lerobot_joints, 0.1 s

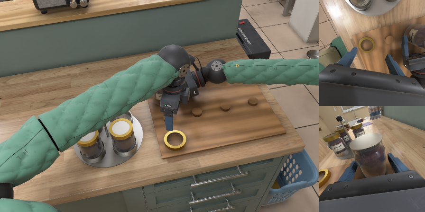R joints 93 20 -98 89 -19 24 -73, 810 255 47, -2 97 -26, 100 2 0, 89. L joints 125 55 -109 120 111 -90 125, 636 252 121, 1 1 -100, 90 -43 0, 84. Torso joints 498. Camera 81 366 811, 65 -9 -75, -18 -98 -5
{"right_j1.pos": 93.4, "right_j2.pos": 20.4, "right_j3.pos": -97.8, "right_j4.pos": 89.4, "right_j5.pos": -18.7, "right_j6.pos": 23.7, "right_j7.pos": -72.8, "right_grip.pos": 81, "left_j1.pos": 125.3, "left_j2.pos": 55.4, "left_j3.pos": -109.0, "left_j4.pos": 119.7, "left_j5.pos": 111.1, "left_j6.pos": -89.9, "left_j7.pos": 125.5, "left_grip.pos": 76, "t1.pos": 498.5}

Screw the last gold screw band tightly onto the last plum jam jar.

{"right_j1.pos": 93.4, "right_j2.pos": 20.0, "right_j3.pos": -97.9, "right_j4.pos": 89.0, "right_j5.pos": -18.7, "right_j6.pos": 23.6, "right_j7.pos": -72.6, "right_grip.pos": 70, "left_j1.pos": 123.7, "left_j2.pos": 56.8, "left_j3.pos": -111.0, "left_j4.pos": 123.7, "left_j5.pos": 108.6, "left_j6.pos": -87.0, "left_j7.pos": 132.5, "left_grip.pos": 76, "t1.pos": 497.9}
